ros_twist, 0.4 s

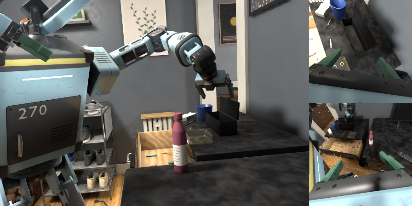R 331 -82 1230, 28 74 -61, 93 -35 0, 110. L 490 547 1043, -8 66 -75, 98 17 5, 110. Camera 954 -360 1178, -67 73 -15, 75 66 -7

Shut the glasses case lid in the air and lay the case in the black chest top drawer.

right_twist: {linear: {x: 0.000, y: 0.000, z: 0.000}, angular: {x: 0.00, y: 0.00, z: 0.00}}
right_gripper: {position: 0.110}
left_twist: {linear: {x: 0.046, y: 0.039, z: -0.104}, angular: {x: -0.09, y: 0.03, z: 0.70}}
left_gripper: {position: 0.110}
